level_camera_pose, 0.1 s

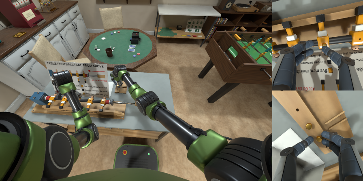R -173 724 568, 0 100 0, 83 0 -56, 19, tips 0 -19 145, 12 18 146, -12 18 147. L -444 623 373, 8 100 -3, -94 8 33, 19, tips 0 19 145, 12 -18 146, -12 -17 146. Base. Camera 1543, 0 82 57, 100 0 0
R457681392500600500583500444019t500500500i500500500m500500500 L389656343508600497406508533019t500500500i500500500m500500500 B500500500

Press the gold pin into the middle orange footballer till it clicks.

R457681392500600500583500444020 L390659343508600497406508533019
